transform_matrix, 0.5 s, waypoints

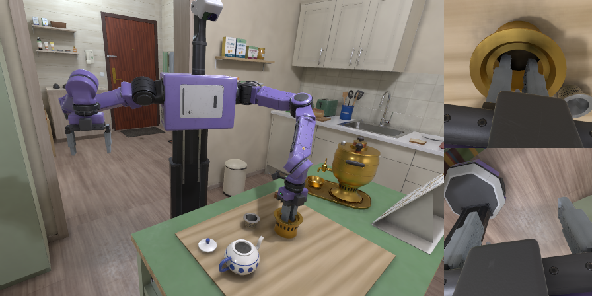R 320 -430 283, 0 0 -100, 0 -100 0, 94. L 567 219 65, 0 0 -100, 6 -100 0, 19. Base. Camera 1149 -284 578, -88 34 -34, 34 94 6
right matrix: 1.000 0.000 0.000 0.320 0.000 -1.000 0.000 -0.430 0.000 0.000 -1.000 0.283; gripper: 0.094
left matrix: 0.998 0.059 0.000 0.567 0.059 -0.998 -0.001 0.219 0.000 0.001 -1.000 0.065; gripper: 0.019
base: 0.000 0.000 0.000

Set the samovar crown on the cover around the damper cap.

left matrix: 0.998 0.059 0.001 0.568 0.059 -0.998 -0.001 0.219 0.001 0.001 -1.000 0.079; gripper: 0.037
base: 0.000 0.000 0.001
